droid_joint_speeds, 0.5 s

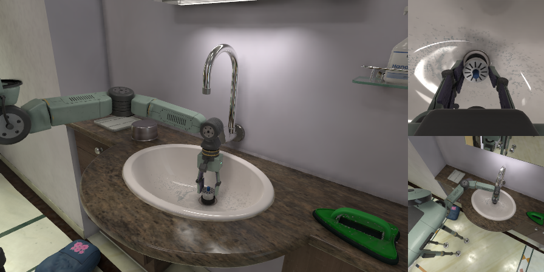R joints -2 92 101 74 85 80 89, 727 -351 732, 0 0 -100, 32 -95 0, 51. Torso joints 618. Base. Camera 66 -848 1269, 73 58 -36, 64 -77 4

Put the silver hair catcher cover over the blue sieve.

[0.01, -0.03, 0.02, -0.02, 0.02, -0.03, 0.01, 0.64, 0.000, 0.000, 0.000, 0.000]
